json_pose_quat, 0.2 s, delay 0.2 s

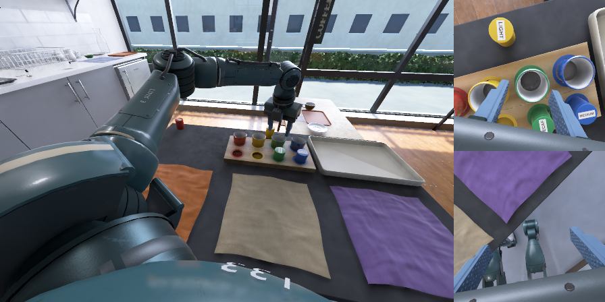R 358 -179 980, 0 0 -100, 0 -100 0, 110. L 601 260 878, 24 2 -97, 9 -100 0, 57. Base. Head 43 39. Camera 92 58 1190, 57 53 -63, 68 -73 0
{"right": {"position": [0.358, -0.179, 0.980], "rotation": [0.000, -1.000, 0.000, 0.000], "gripper": 0.110}, "left": {"position": [0.601, 0.260, 0.878], "rotation": [0.006, -0.992, -0.044, -0.121], "gripper": 0.057}, "base": [0.000, 0.000, 0.000], "head": [0.751, 0.686]}

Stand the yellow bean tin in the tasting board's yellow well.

{"left": {"position": [0.656, 0.307, 0.872], "rotation": [0.012, -0.991, -0.055, -0.122], "gripper": 0.058}}
